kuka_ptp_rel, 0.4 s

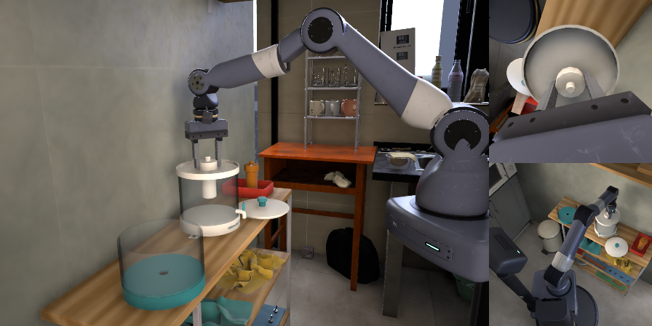R joints 37 58 46 0 76 42, 549 -368 185, 0 0 -100, 98 19 0, 52. Torso joints 544. Camera 700 649 424, -24 -94 -23, -97 25 -2

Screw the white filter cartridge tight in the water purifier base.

PTP_REL {A1 -0.01, A2 -0.06, A3 0.19, A4 0.05, A5 -0.32, A6 47.06}
GRIP(42.1)
